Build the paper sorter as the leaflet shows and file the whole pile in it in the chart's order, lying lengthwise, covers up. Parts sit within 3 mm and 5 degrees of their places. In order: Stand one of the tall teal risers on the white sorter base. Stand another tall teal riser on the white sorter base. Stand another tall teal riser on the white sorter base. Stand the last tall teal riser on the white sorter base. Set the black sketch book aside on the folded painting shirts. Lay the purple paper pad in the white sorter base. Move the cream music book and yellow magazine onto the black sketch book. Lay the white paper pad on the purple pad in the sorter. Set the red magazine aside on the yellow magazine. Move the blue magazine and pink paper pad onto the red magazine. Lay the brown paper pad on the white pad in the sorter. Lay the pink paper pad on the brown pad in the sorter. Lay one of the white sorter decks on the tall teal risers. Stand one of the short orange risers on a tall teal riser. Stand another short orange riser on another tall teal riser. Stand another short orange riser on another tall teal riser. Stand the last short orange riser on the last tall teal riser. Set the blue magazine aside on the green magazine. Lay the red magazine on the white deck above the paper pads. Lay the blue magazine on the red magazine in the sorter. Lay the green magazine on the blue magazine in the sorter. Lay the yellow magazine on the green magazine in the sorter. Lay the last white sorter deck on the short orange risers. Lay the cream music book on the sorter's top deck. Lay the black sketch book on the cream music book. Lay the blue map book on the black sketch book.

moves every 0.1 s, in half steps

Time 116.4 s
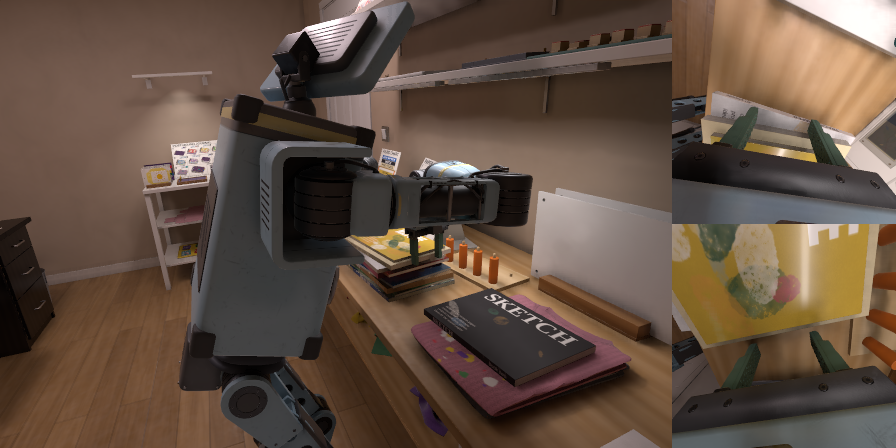C519 R553614491501600498588500547070e571550418 L516614562498600499589503546070e449546591

R495508506 L502506494
R494500511e496492512 L504500488
R492500514 L506502485
R494500515 L508500486
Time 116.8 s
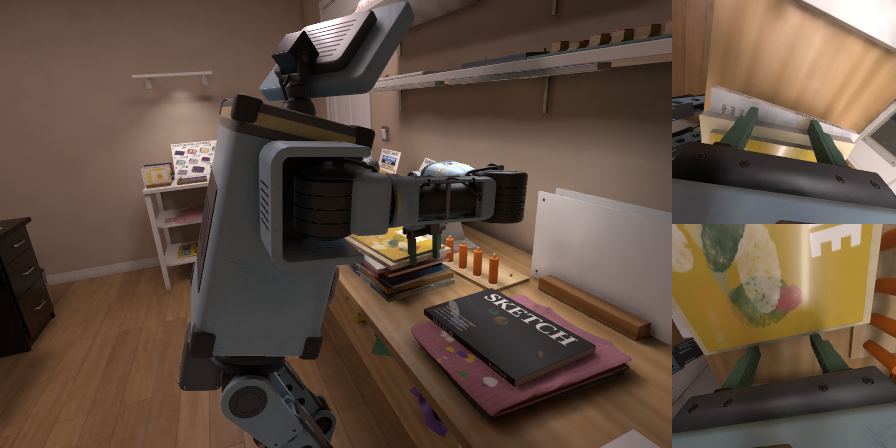C519 R552614493501600497589500546070e570550420 L517615560497600500588502547070e450546591

R491500516 L508500483
R490500517 L509502482498502499500
hold
hold
